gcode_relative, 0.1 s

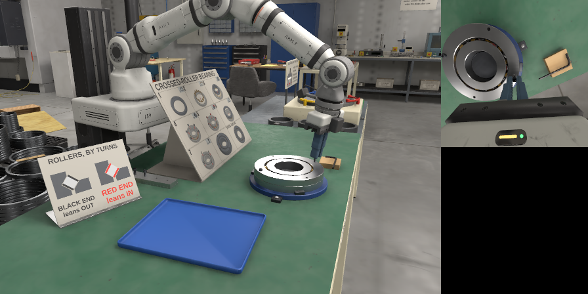R 726 45 78, -16 3 -99, 20 98 0, 8. Base. Camera 1012 -834 389, -54 78 -31, 83 56 -1

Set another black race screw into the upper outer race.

G91 G1 X-0.5 Y0.8 Z-3.0 A0.0 B0.0 C0.0 S0.0
